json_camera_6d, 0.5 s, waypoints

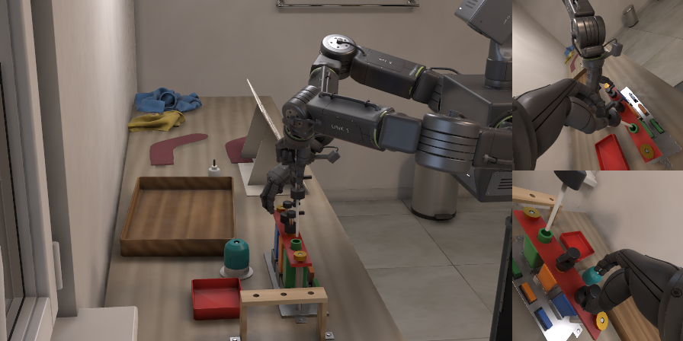R 63 83 1685, -2 94 35, -89 15 -44, 55, tips 9 5 104, 20 73 105, 5 72 105, -8 34 56, -18 33 50. L 87 13 1525, -2 94 35, 16 35 -93, 15, tips 12 -25 104, 20 -53 105, 5 -52 106, -8 -36 47, -18 -35 43. Base. Camera 835, 2 -94 -35
{"right": {"position": [0.063, 0.083, 1.685], "rotation": [0.461, 0.320, -0.828, -0.887, 0.147, -0.437], "gripper": 0.055, "thumb": [0.009, 0.005, 0.104], "index": [0.020, 0.073, 0.105], "middle": [0.005, 0.072, 0.105], "ring": [-0.008, 0.034, 0.056], "little": [-0.018, 0.033, 0.050]}, "left": {"position": [0.087, 0.013, 1.525], "rotation": [0.988, -0.033, 0.154, 0.155, 0.346, -0.925], "gripper": 0.015, "thumb": [0.012, -0.025, 0.104], "index": [0.020, -0.053, 0.105], "middle": [0.005, -0.052, 0.106], "ring": [-0.008, -0.036, 0.047], "little": [-0.018, -0.035, 0.043]}, "base": [0.000, 0.000, 0.000]}

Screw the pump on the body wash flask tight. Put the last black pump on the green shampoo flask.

{"right": {"position": [0.065, 0.084, 1.681], "rotation": [0.457, 0.322, -0.829, -0.889, 0.151, -0.432], "gripper": 0.054, "thumb": [0.032, 0.006, 0.103], "index": [0.020, 0.073, 0.105], "middle": [0.005, 0.072, 0.105], "ring": [-0.008, 0.033, 0.056], "little": [-0.017, 0.033, 0.049]}, "left": {"position": [0.089, 0.015, 1.522], "rotation": [0.988, -0.033, 0.154, 0.156, 0.349, -0.924], "gripper": 0.001, "thumb": [0.013, -0.036, 0.101], "index": [0.019, -0.048, 0.103], "middle": [0.005, -0.046, 0.104], "ring": [-0.008, -0.036, 0.046], "little": [-0.018, -0.034, 0.044]}, "base": [0.000, 0.000, 0.000]}
